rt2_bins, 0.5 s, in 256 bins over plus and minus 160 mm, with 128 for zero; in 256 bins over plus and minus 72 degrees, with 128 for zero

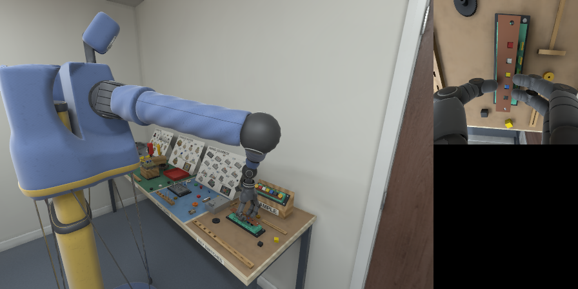R 568 -499 55, -3 -1 -100, 100 0 -3, 25, tips 0 -26 160, 15 22 160, -15 21 160. Base. Camera -179 -1102 720, 64 72 -26, 75 -67 -1

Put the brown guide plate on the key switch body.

0 128 128 124 128 128 128 238 128 128 128 128 128 128 128 128 128 128 128 128
